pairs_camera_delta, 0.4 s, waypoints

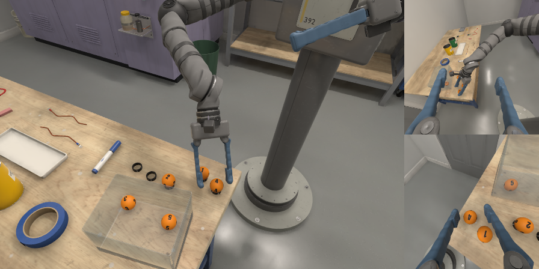R 35 124 670, 10 99 12, -99 12 -13, 64. L 205 -202 514, -85 22 48, 38 -38 84, 124. Camera 1425, 1 -70 -72

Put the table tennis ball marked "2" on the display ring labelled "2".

R: position x=-83 y=-24 z=-12 rotation rx=-0.9 ry=+6.7 rz=+6.4
